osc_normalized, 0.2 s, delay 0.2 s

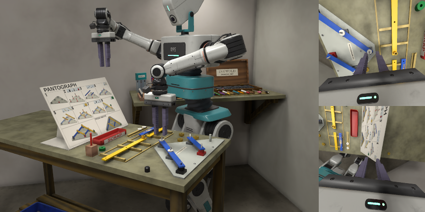R 469 -179 338, 0 0 -100, 42 -91 0, 31. L 419 283 71, 0 0 -100, 45 -89 0, 31. Base. Camera 1026 1241 435, -52 -83 -22, -84 54 -2

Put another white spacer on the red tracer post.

[0.000, 0.000, 0.000, 0.000, 0.000, 0.000, 0.51, -0.042, -0.298, 0.010, 0.004, 0.000, -0.024, 0.45, 0.000, 0.000, 0.000]
